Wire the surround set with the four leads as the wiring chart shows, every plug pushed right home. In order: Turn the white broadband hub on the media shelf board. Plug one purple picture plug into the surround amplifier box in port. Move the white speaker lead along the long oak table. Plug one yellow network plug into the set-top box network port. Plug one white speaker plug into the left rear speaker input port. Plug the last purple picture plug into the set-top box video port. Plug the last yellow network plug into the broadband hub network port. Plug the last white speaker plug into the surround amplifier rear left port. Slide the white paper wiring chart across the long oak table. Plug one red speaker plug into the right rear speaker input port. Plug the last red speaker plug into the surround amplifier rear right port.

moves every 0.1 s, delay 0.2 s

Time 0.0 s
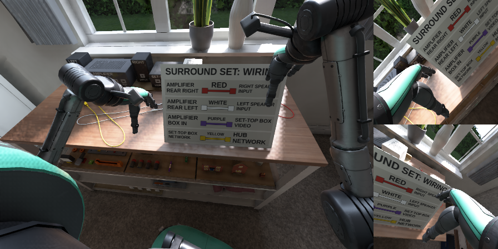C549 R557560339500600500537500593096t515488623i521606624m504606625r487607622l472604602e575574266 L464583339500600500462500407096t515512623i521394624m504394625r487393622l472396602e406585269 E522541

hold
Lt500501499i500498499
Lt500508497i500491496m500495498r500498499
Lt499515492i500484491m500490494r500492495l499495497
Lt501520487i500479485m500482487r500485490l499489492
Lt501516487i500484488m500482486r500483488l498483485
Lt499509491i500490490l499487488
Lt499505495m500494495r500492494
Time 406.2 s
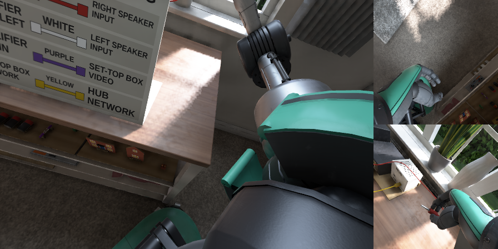C552 R494529405497600500484500599010t515535623i524560625m507561624r490542559l479541553e556529339 L390557239520574564533433567022t515472625i524435626m506435626r490460566l479461559e408530147 E454540

hold
R500499500
R500495500 L500495499
R501487499e494494498 L501488499501500501500e501494500
R501478498501500501500e492488495 L501480499e502489501
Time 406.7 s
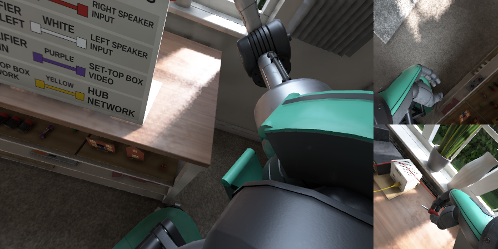C552 R494529405497600499484500599010t515535623i524560625m507561624r490542559l479541553e555529339 L390557238520574564533434567022t515472625i524435626m506435626r490460566l479461559e408530147 E454540

R502472498e492480493 L501473499e502485503
R502472498e492477493 L502473498e501484504
R500477499e493478493 L501477500e502484503
R499480500e494478493 L500480501e502483503
R500480501e496478493 L499480500e503481502
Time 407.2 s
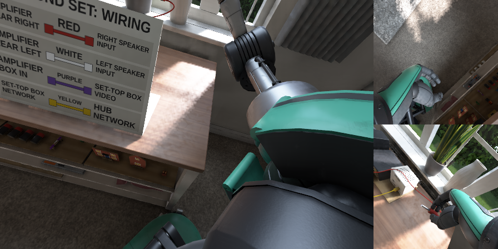C550 R488528409496600500483499599010t515535623i524560625m507561624r490542559l479541553e545533341 L386557242518574565533433567022t515472625i524435626m506435626r490460566l479461559e405537152 E454540

R500481500e496478493 L500480499e503481501
R500481500e495478493 L500480500e503481501
R500481500e495478493 L500481500e503480501
R499482500500500499500e495478493 L500481500e503480501
R499483501t501505499m500499500e494479493 L500483500e503481501
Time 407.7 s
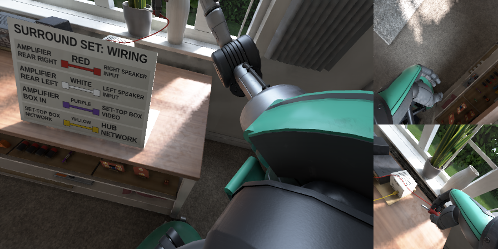C547 R482532414496600500482499598010t515535623i524560625m507561624r490542559l479541553e537535343 L381561245518574565532433567022t515472625i524435626m506435626r490460566l479461559e403541157 E454540

R499487501e494482493 L500486500e503481501
R499493501e495487493 L500492501499500499500e503483500
R499499500500500499500e495496495 L500497501
hold
L499501500
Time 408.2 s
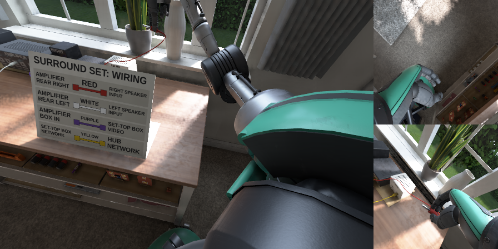C546 R477538418497600500482500598009t515536624i524560625m507561625r490542559l479541553e530539343 L377566249518574564531433568022t515472625i524435626m506435626r490460566l479461559e401544161 E454540

hold
hold
R501499500 L501499499
R500505500e492510499 L500504500e499504499
R499511500e485521499 L500510500e498509499
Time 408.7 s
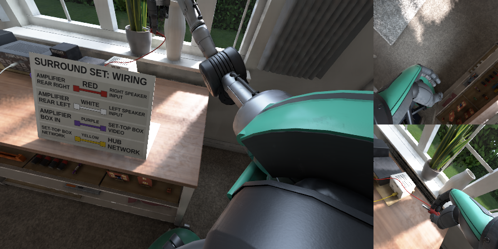C546 R477538417497600500482500598009t515536624i524560625m507561625r490542559l479541553e530539343 L377566249518574564531433568022t515472625i524435626m506435626r490460566l479461559e401544160 E454540

R498512500e483523499 L500512500e498511499
R500504500e485514498
Re491504498
R502496498
hold
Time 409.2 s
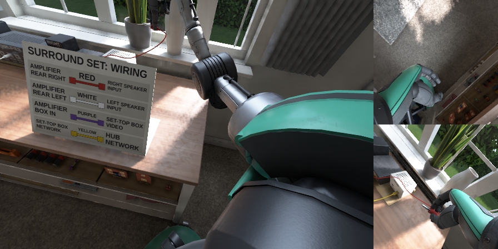C547 R479537416497600499482500598009t515536624i524560625m507561625r490542559l479541553e526542340 L379565247518574564531434568022t515472625i524435626m506435626r490460566l479461559e403543158 E454540

L500499500
hold
B501501500
B503504499
B505507497
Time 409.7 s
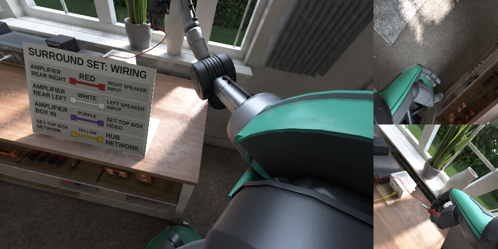C547 R479537416497600500482500598009t515536624i524560625m507561625r490542559l479541553e525542340 L378565247518574564531434568022t515472625i524435626m506435626r490460566l479461559e402543159 E454540

B507510495
B509513495
B512517494
B515520492
B517523490
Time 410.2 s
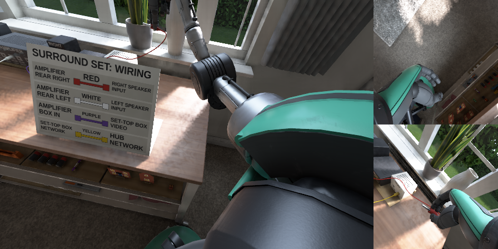C547 R478537416497600500482500598009t515536624i524560625m507561625r490542559l479541553e524542340 L378565247518574564531434568022t515472625i524435626m506435626r490460566l479461559e402543159 E454540

L499501500 B518526489
B521529488
B523531488
B525534487
B527537485
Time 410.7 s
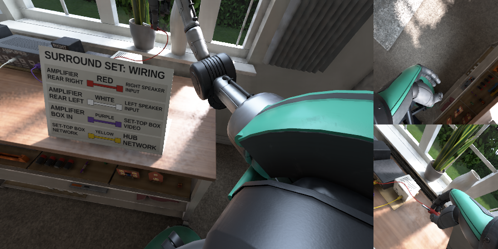C546 R478537416497600500482500598009t515536624i524560625m507561625r490542559l479541553e524542340 L378565247518574564531434568022t515472625i524435626m506435626r490460566l479461559e402543159 E454540

B529539483
B530542483
R500500500 B532544482
B534546481
B536548481
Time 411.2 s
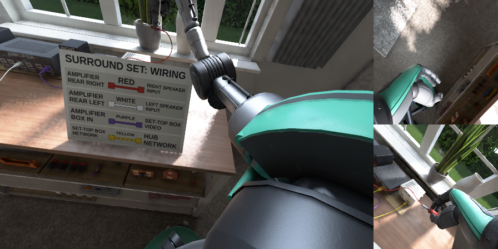C547 R478537416497600500482500598009t515536624i524560625m507561625r490542559l479541553e526542341 L378565247518574564531434568022t515472625i524435626m506435626r490460566l479461559e405543158 E454540

B537550480
B539552479
B540554478
B541555477
B541556477
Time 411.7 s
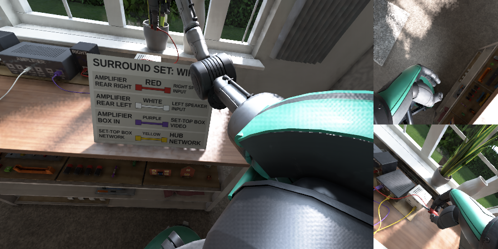C547 R479537416497600500482500598009t515536624i524560625m507561625r490542559l479541553e524542340 L378565247518574564531434568022t515472625i524435626m506435626r490460566l479461559e402543159 E454540

B542557477
B543558476
B544559476
B545560476
B545561475
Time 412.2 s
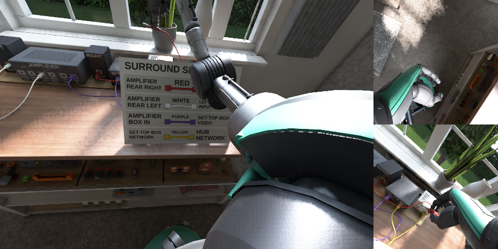C546 R479537416497600500482500598009t515536624i524560625m507561625r490542559l479541553e524542340 L378565247518574564531434568022t515472625i524435626m506435626r490460566l479461559e402543159 E454540

B545561475
B545561475
B546560475
B545560475
B545560476
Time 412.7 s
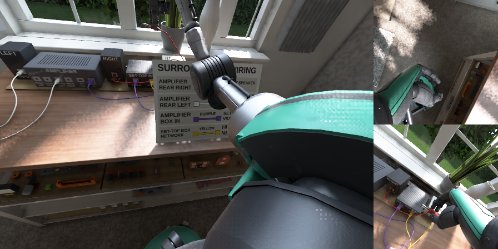C546 R479537416497600500482500598009t515536624i524560625m507561625r490542559l479541553e525542341 L378565247518574564531433568022t515472625i524435626m506435626r490460566l479461559e402543159 E454540

B544560476
B544559476
B543558476
B542557477
B541556477
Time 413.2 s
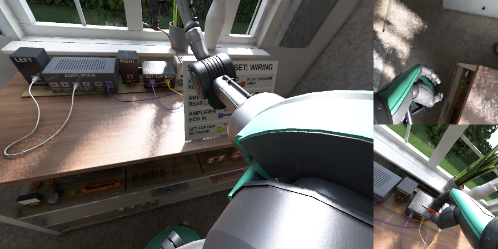C546 R479537416497600500482500598009t515536624i524560625m507561625r490542559l479541553e525542340 L378565247518574564531433568022t515472625i524435626m506435626r490460566l479461559e402543159 E454540

B541554478
B540553478
B538551479
B536550480
B535548481
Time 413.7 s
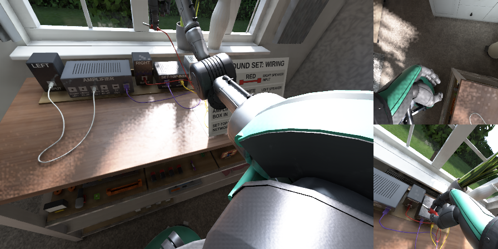C547 R479537416497600500482500598009t515536624i524560625m507561625r490542559l479541553e527542341 L378565247518574564531433568022t515472625i524435626m506435626r490460566l479461559e406543158 E454540

B534546481
B532543482
B530541484
B528538485
B526536485
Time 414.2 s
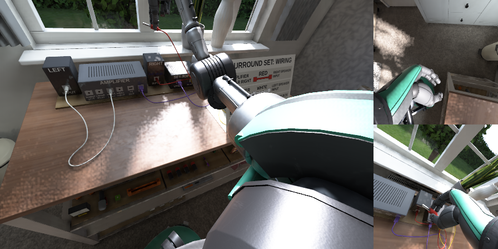C546 R479537416497600500482500598009t515536624i524560625m507561625r490542559l479541553e527542341 L378565247519574564531433568022t515472625i524435626m506435626r490460566l479461559e406543159 E454540

B524533486
B522531488
B520528489
B518525490
B516522491
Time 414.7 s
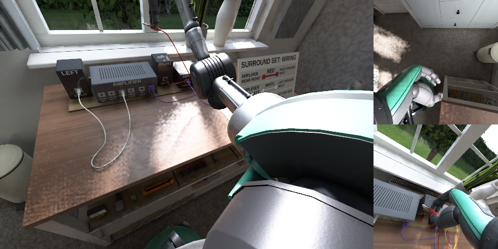C547 R479537416497600500482500598009t515536624i524560625m507561625r490542559l479541553e526542341 L378565247518574564531433568022t515472625i524435626m506435626r490460566l479461559e404543159 E454540

B514519492
B512515493
B509512495
B506509497
B504506498
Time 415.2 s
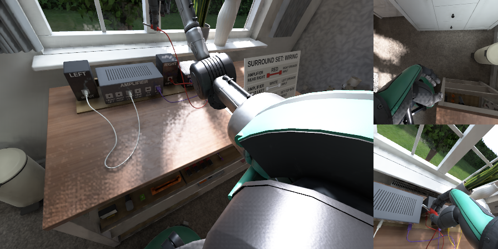C546 R479537416497600500482500598009t515536624i524560625m507561625r490542559l479541553e526542340 L378565247519574564531433568022t515472625i524435626m506435626r490460566l479461559e403543159 E454540

hold
hold
hold
hold
hold
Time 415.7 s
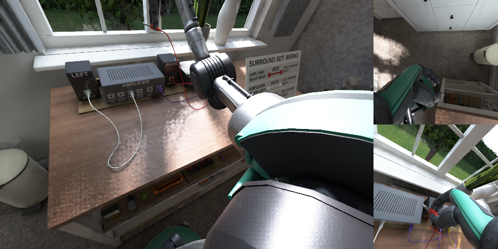C547 R479537416497600500482500598009t515536624i524560625m507561625r490542559l479541553e525542340 L378565247518574564531433568022t515472625i524435626m506435626r490460566l479461559e402543159 E454540

hold
R499500499
R498501498500502500500
R495503495500505500500e503501501
R491505492500508500500e505501501
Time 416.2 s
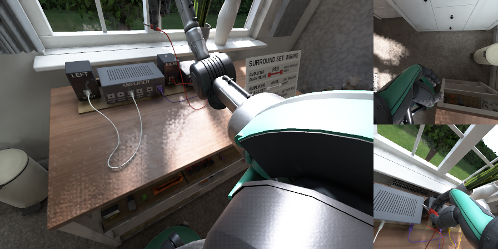C547 R478537416497600500482500598009t515536624i524560625m507561625r490542559l479541553e525542340 L378565247518574564531433568022t515472625i524435626m506435626r490460566l479461559e402543159 E454540

R488508489501511500500e506502501
R485513486501513500500e506502501
R484519483500515500500e507503500
R484526480500517500500e507503501
R485533478501519500500e507504501
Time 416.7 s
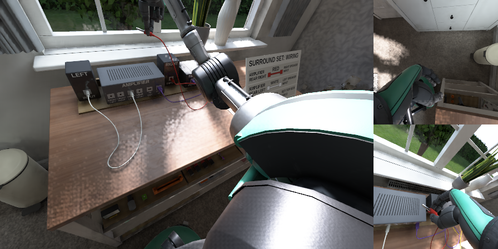C547 R472542410497600501501499600009t515536624i524560625m507561625r490542559l479541553e527543341 L378565247518574564531433568022t515472625i524435626m506435626r490460566l479461559e402543159 E454540

R488541476501521500500e508504501
R493546475500522500500e508504500
R499551474500522500500e508505500
R504553474500522500500e509506500
R511554474500522500500e510506500
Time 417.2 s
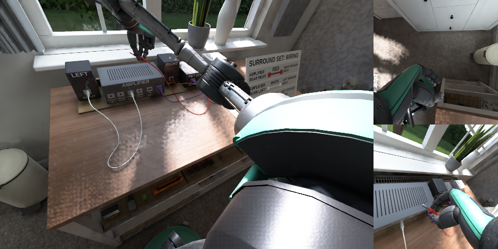C547 R466563398499600504537497593009t515536624i524560625m507561625r490542559l479541553e531545341 L378565247518574564531433568022t515472625i524435626m506435626r490460566l479461559e402543159 E454540

R516553475500521500500e511506500
R520549476500520500500e512506500
R523544477500518500500e513505500
R523537480500516499500e513504500
R521530484500513499500e511503500
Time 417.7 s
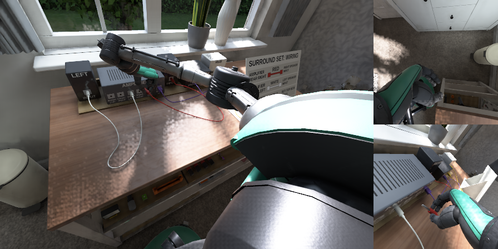C547 R475594383501600506571495570009t515536624i524560625m507561625r490542559l479541553e538550341 L378565247518574564531433568022t515472625i524435626m506435626r490460566l479461559e402543159 E454540

R517523487499510500500e509502500
R512514492499507500500e507500500
R506506496
hold
R500500499
